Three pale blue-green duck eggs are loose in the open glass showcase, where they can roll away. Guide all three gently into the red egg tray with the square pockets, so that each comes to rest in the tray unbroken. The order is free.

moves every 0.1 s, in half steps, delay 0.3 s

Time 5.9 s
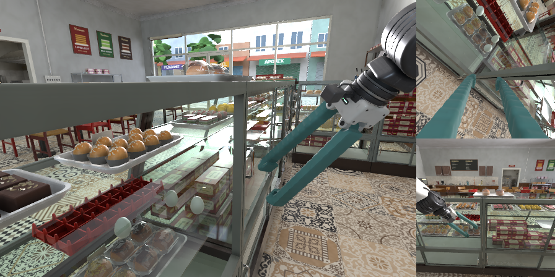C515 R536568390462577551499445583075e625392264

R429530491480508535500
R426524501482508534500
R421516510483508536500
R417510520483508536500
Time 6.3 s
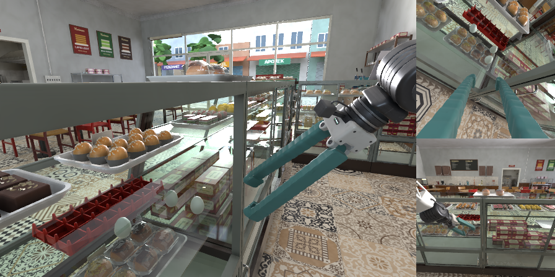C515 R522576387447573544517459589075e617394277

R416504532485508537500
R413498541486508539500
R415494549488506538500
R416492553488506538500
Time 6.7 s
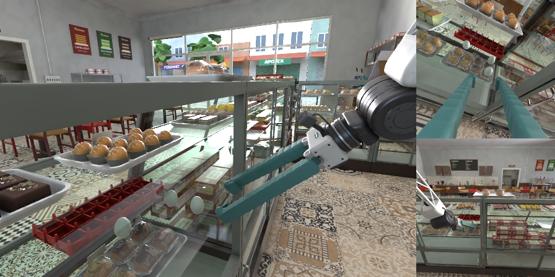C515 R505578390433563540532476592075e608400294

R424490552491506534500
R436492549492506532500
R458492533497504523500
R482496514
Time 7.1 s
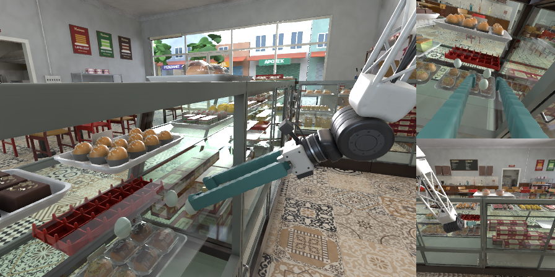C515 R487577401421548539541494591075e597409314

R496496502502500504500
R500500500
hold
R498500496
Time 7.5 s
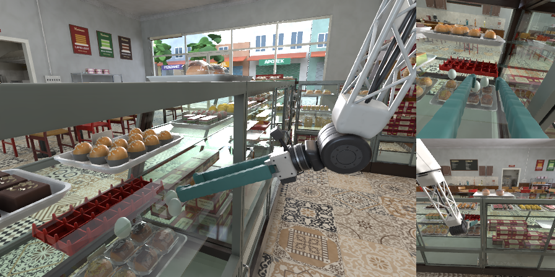C515 R482576406418541539543500590075e593413321

R487498479499500503500
R473494462
R462492447501500502500
R454490439502500504500
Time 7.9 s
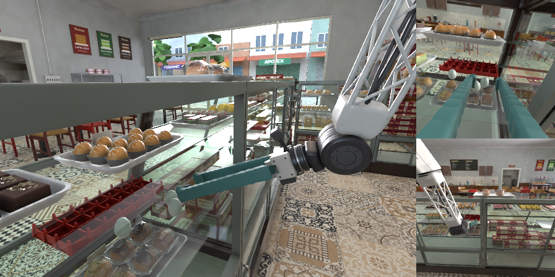C515 R481576404417540539543500590075e592414321

R449492431502500504500
R443494427
R441500427502498504500
R442506431502498504500
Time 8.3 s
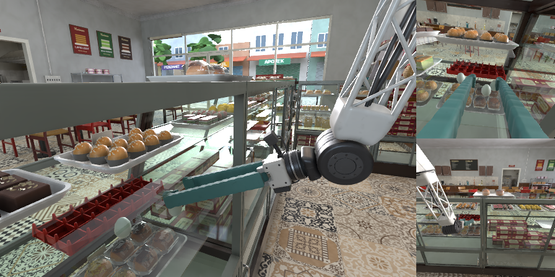C515 R471574392417539540544500590075e586412314

R445510438502498504500
R451508447502498504500
R460510458
R471508469
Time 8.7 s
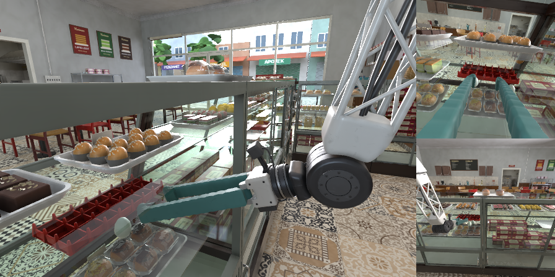C515 R459575377416537541544500590075e575413307

R486504482
hold
hold
hold
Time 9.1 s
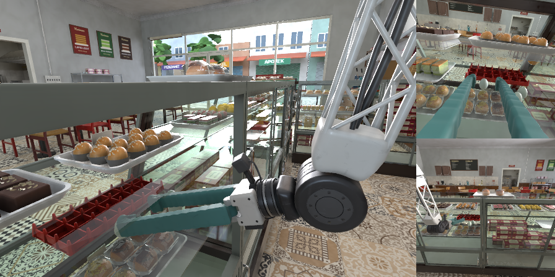C515 R453577371416536541544500590075e568415304

R497500503
R485506506502500504500
R472514512502500506500
R465518515502500506500
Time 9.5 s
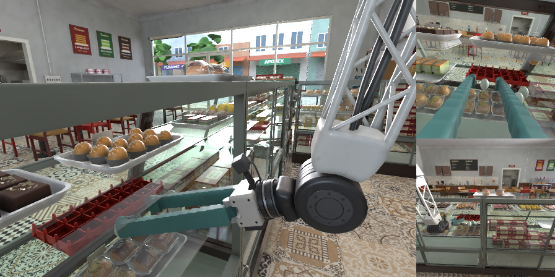C515 R453576371416536540543500590075e569415305

R466518517502500506492
R467520514502500506500
R469522513502500506487
R469518513
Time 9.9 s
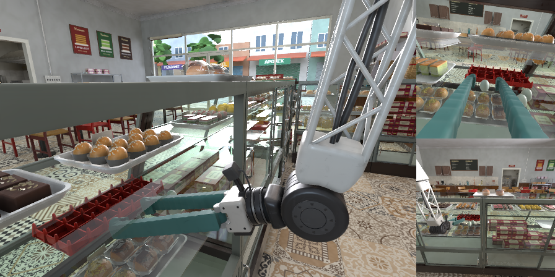C515 R446580374415532541543500590075e561421310

R469518513502500504479
R474516511
R479514511
R488504507
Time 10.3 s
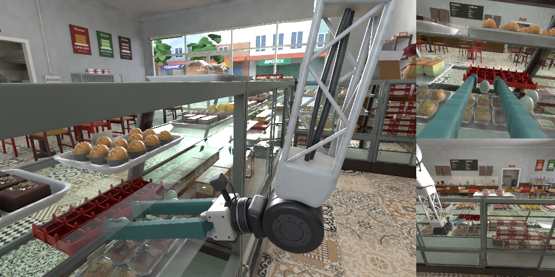C515 R439584377414529541543500590056e553428315

R496502502
hold
R502500499500500500484
hold
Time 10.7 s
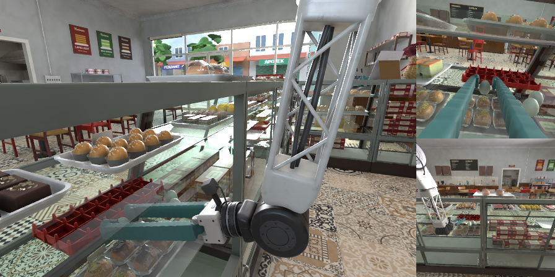C515 R436586378414529541543500590050e550430316

hold
hold
hold
hold
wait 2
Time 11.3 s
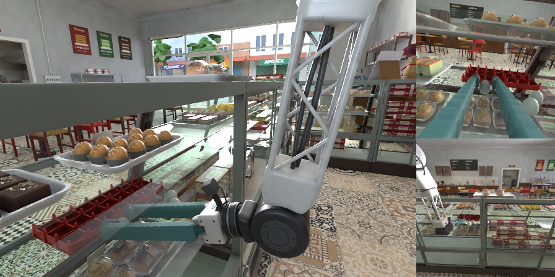C515 R437586378414529541543500590040e550430316

R500500500500500500494
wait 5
R500490500
R497484499
R487484490502500499500
R475492482
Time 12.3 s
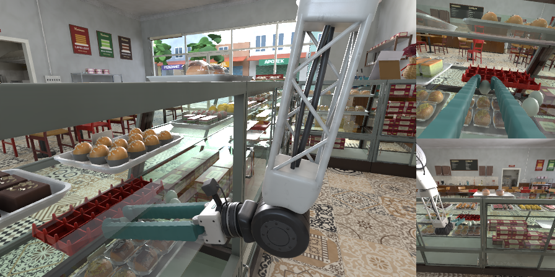C515 R436585378414529541543500590038e551430316

R470496480500502500500
R470498480
R482498488
hold
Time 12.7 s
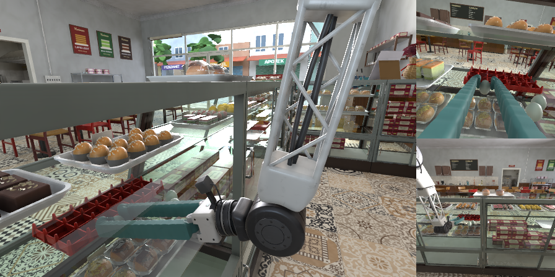C515 R432583375414529542544500590038e549428312

R500500500
hold
hold
R487486505502500504500
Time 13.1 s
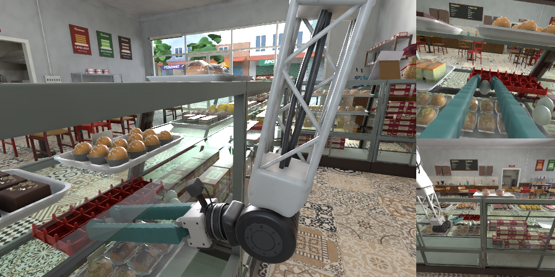C515 R430583374414529542544500590038e548428310

R474474511503502507500
R463470516504502509500
R458474520506502508500
R456486523506500508500
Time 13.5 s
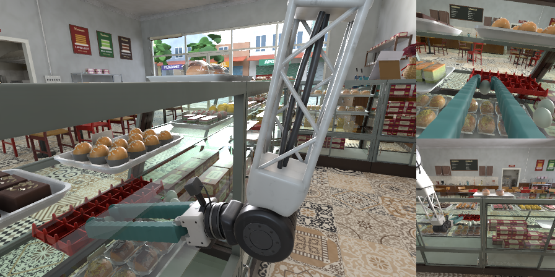C515 R427581375413527542544500590038e547429310

R457498521
R464510518
R473514514499500498500
R482520510495500493500
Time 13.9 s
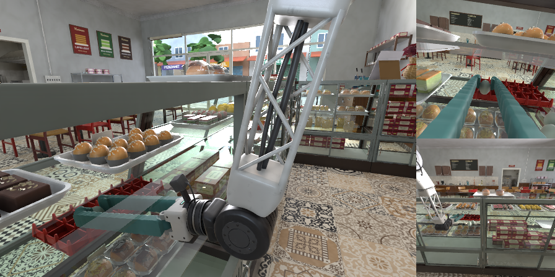C515 R418578380412521543544500590038e543433311

R491520504494500492500
R496518502496500491500
R498516501498500494510
R500510500498500496500
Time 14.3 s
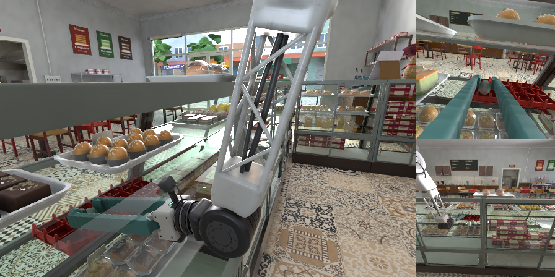C515 R414581382413524543544500590038e541434312

hold
hold
hold
hold
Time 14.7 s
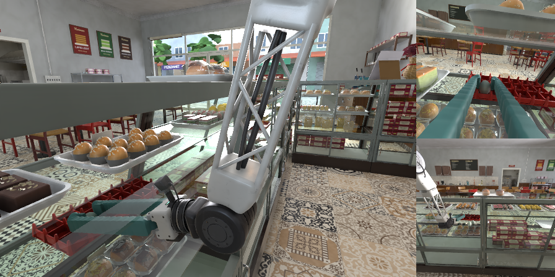C515 R413584382414527543544500590046e541434312

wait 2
R517490495502502504508
R537482491503504507519
R557486491504508509500
R569496494502510506527
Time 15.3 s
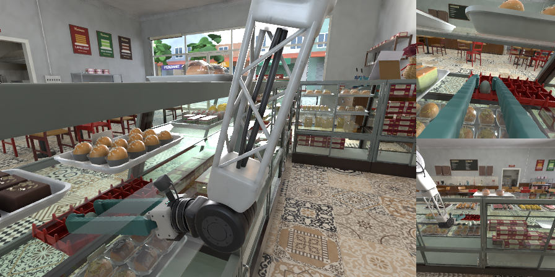C515 R414583382414527543544500590048e541434311

R584498499500514500500
R596496500498516494500
R599488503495518489500
R599480508493518488500
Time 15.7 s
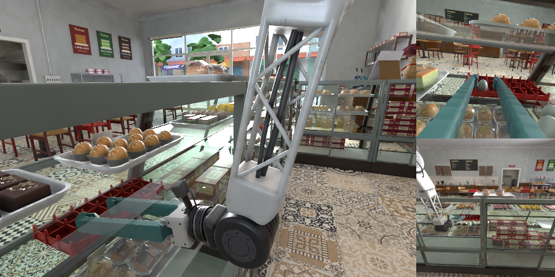C515 R427581380415523548550501587066e543432310

R596476511492518486500
R596480516489518485500
R598486521489518485500
R596492526490518487500
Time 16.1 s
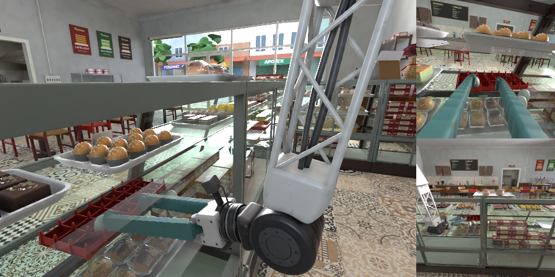C515 R448578381423530557559501580075e556420302

R587500526491516489500
R576502524492514491500
R560504522492512491500
R546502515494510492500
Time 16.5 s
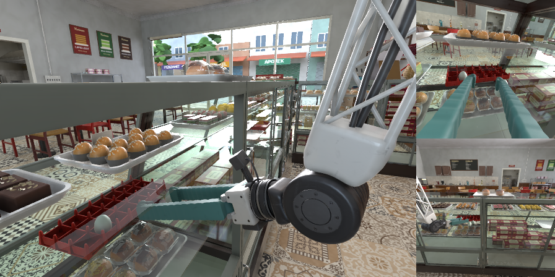C515 R468576385433540562568501573075e572411295

R526502511
hold
hold
hold
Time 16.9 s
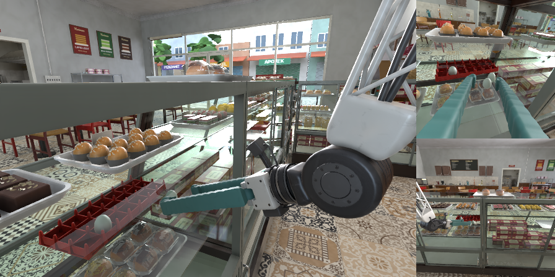C515 R480577389439546565573500568075e579407293

hold
R489508511503500503500
R477514523507500506500
R471520530508500508500
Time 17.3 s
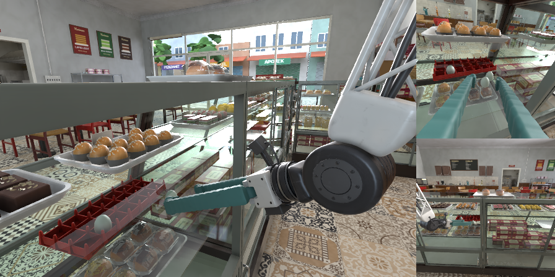C515 R480577389440547565573500568075e579407292

R475518528508500509492
R475522528508500508500
R474522526507500506487
R476520525506500504500
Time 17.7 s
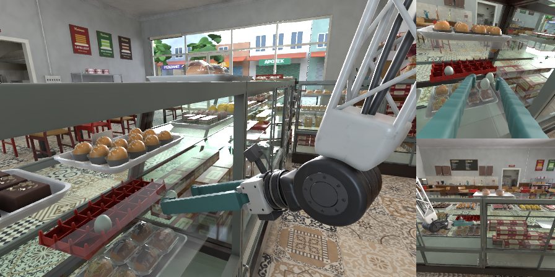C515 R476580394438542567573500568075e569414301

R478520525504500505475
R481514521504500505500
R483512516
R491506508
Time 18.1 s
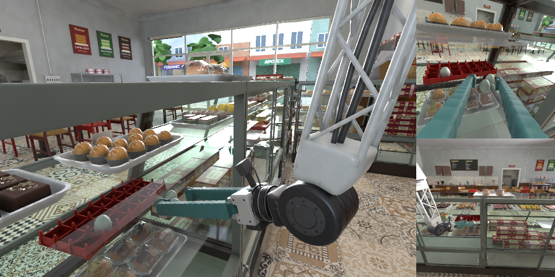C515 R470584400437537568573500568066e560421309

hold
hold
R502500499500500500484
hold
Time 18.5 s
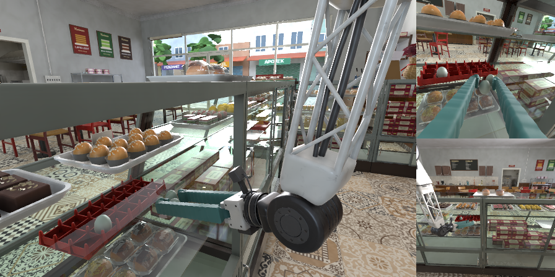C515 R468586403436535569573500568050e557424312

hold
hold
hold
hold
hold
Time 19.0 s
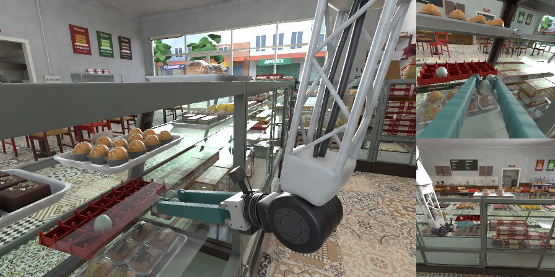C515 R468586403436535569573500568041e557424312

hold
R500500500500500500495
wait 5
R500490500
R497484497
R492484486500492500500
R483494477503484501500
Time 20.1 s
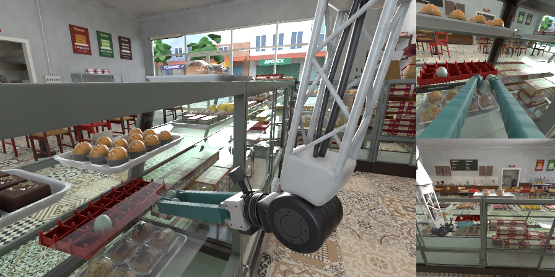C515 R468586403436535569573500568038e557424312

R473498472503476503500
R462500473502470504500
R455498480502466504500
R451500488502462504500
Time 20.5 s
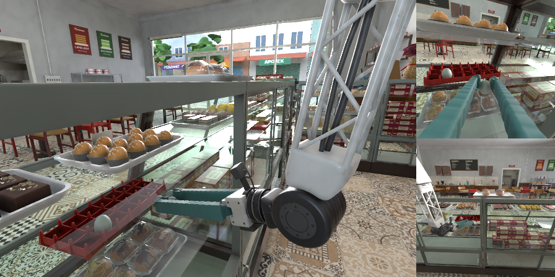C515 R464584398430533563567499574038e559423313

R451500497500464504500
R455498502500466504500
R462498503502472504500
R472500505502478504500
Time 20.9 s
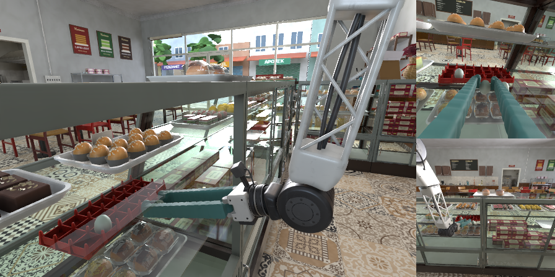C515 R454584396416531545548500588038e564426324

hold
R496500502
hold
hold
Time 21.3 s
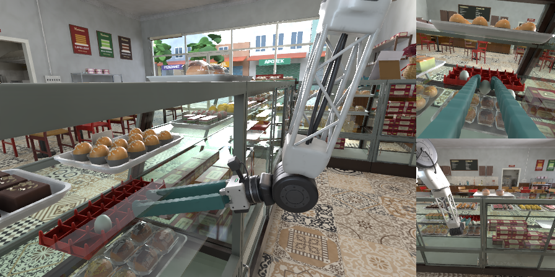C515 R448584396410529532533500594038e567430333

R488488503501500502500
R475478508502498504500
R463474511502498506500
R458476514502500506500
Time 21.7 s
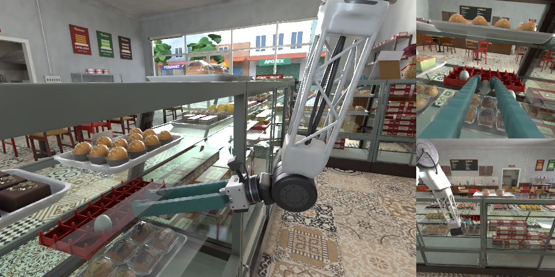C515 R447583397410529532533500594038e567430333

R456484514502500506500
R458492514
R462504512
R468510512500502500500
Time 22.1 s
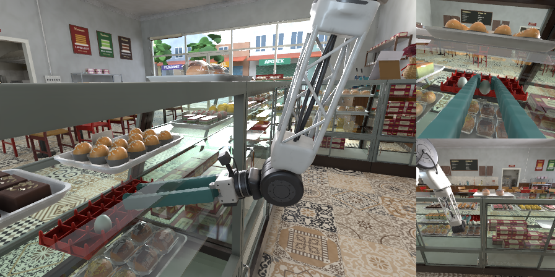C515 R439578399409525531532500595038e564431332

R477518508498502496500
R484522504498500494500
R492522501498500494500
R498516501498500494510
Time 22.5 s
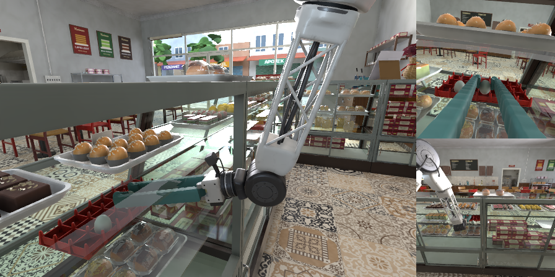C515 R432580402409526532533500594038e560434333

R500508500
hold
hold
hold
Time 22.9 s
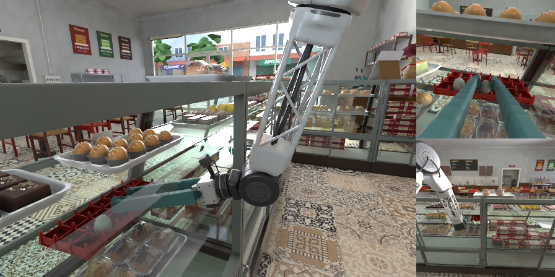C515 R431584402410529531533500595038e559434333

hold
hold
hold
R518486497502500506509
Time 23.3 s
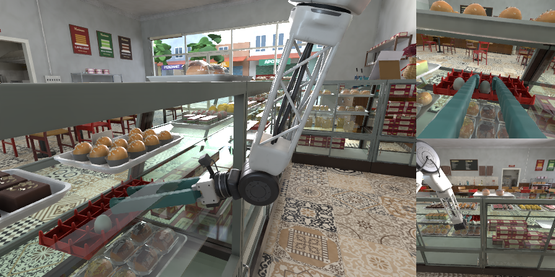C515 R431584402410529531533500594048e559434333

R538474497504500509525
R558470504503500507500
R572472511502500504527
R586472518499500498500
R593472524497500493500
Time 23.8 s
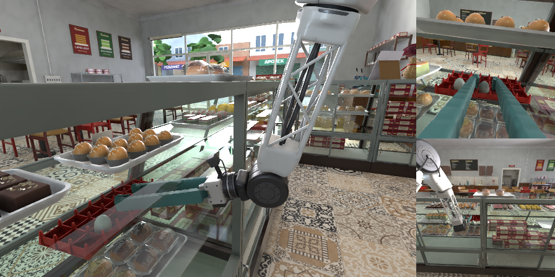C515 R438580402409525532533500594049e563433334

R599480523495500487500
R600490520496500484500
R593502515496502484500
R583510510495502487500
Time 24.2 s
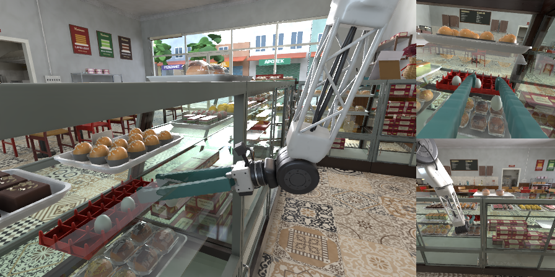C515 R457575406410529532533500594075e579425333

R566512507495500489500
R553512506498500490500
R528506503
R510502502498502496500
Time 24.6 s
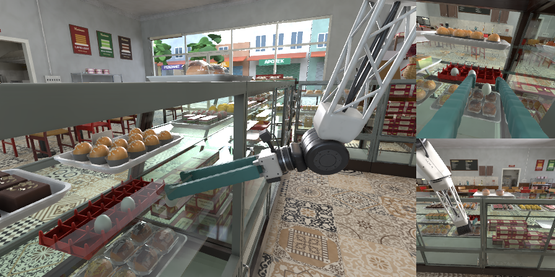C515 R475576409413538531534500594075e592419330

hold
hold
hold
R486506502501500502500
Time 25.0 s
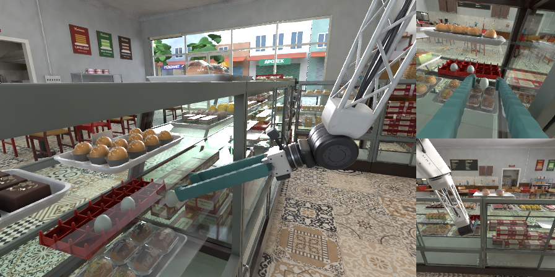C515 R479577409414540531534500594075e594417329

R471512508502500504500
R463518511502500506500
R465516510502500506492
R467522510502500506500
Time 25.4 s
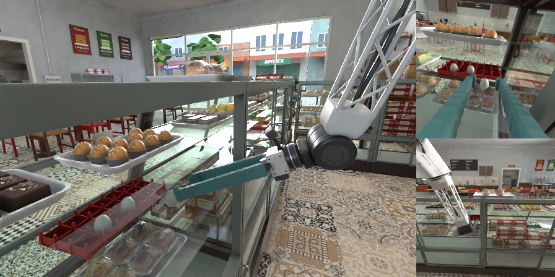C515 R476578410414540531534500594075e591419331

R467520510502500504487
R470520511502500504500
R470516511502500504478
R473516509
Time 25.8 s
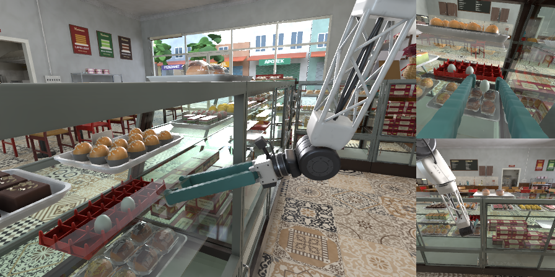C515 R469583412412536532534500594072e585425337

R479512507
R488506503
hold
hold
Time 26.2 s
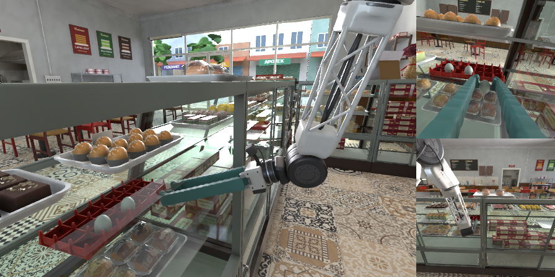C515 R463586414412535532534500594050e580429341

R502500499500500500484
hold
hold
hold
hold
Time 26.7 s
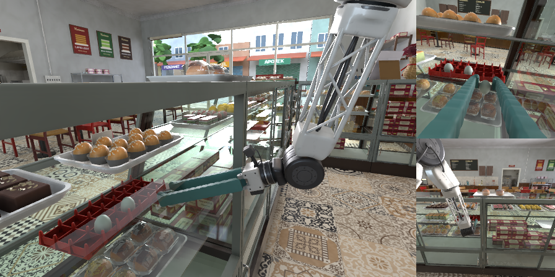C515 R463586414412535532534500594048e580429341

hold
hold
R500500500500500500494
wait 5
R500490500
R497482503501502502500
R488484514502506504500
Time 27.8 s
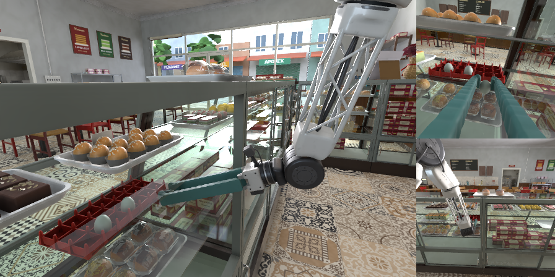C515 R463586414412535532534500594038e580429341

R476492525502510506500
R472496531503512507500
R475498528503510507500
R485500515502508506500
